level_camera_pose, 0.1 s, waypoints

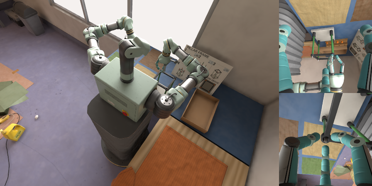R 239 861 775, -2 100 -4, -79 -4 -61, 27, tips 0 -22 147, 19 11 147, -19 11 147. L 39 825 915, 38 84 -39, 33 27 90, 142, tips 0 82 147, 71 -41 147, -71 -41 147. Base. Camera 1875, 6 85 53, 100 -7 0
R560715444498600496421496439027t500500500i500500500m500500500 L510706479538584461533527590142t500500500i500500500m500500500 B500500500

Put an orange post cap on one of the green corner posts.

R560710444498600496421496439027
